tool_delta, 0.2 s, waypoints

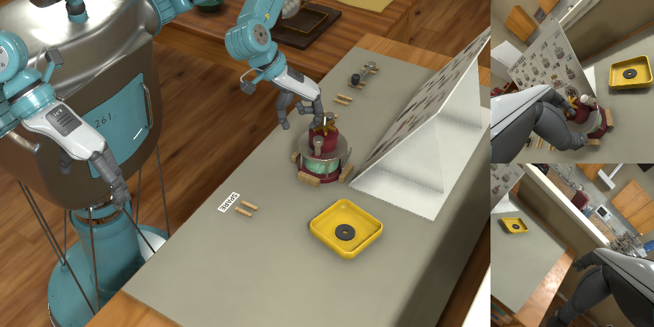R -247 629 640, 0 100 0, 83 0 -55, 96, tips 15 -12 123, 21 106 124, 4 106 125. L 91 808 984, 0 100 -1, -100 0 2, 25, tips 15 -18 124, 16 -73 125, 7 -43 74. Base. Camera 944, -2 68 73, 100 3 0

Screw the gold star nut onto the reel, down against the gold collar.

R500500500t500500500 L485492500500500498499t500500500i499501500m500500500 B500500500
